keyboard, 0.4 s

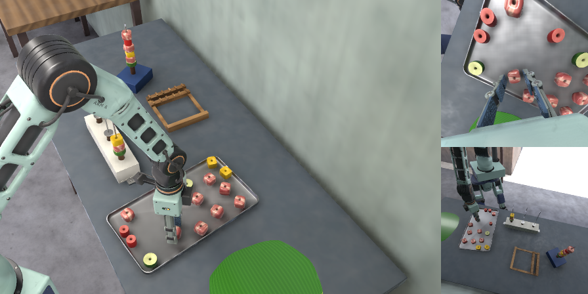R -114 1007 648, -1 100 -1, 14 1 99, 45. Base. Camera 1042, 0 73 68, 100 -1 0

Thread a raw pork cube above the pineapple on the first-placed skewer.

> f5
